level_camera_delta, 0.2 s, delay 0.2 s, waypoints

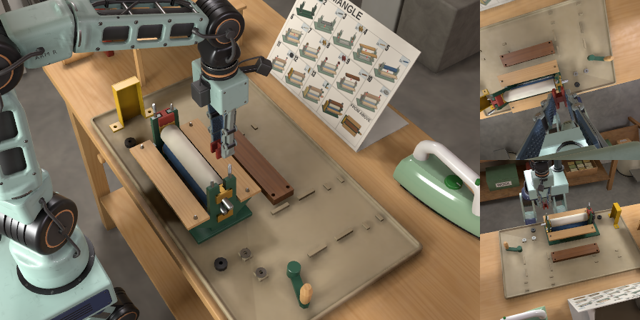R -32 813 764, 1 100 0, 56 0 -83, 25. Base. Camera 1112, 0 75 66, 100 0 0

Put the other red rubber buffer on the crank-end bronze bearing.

R494572504501501501477 B500500500
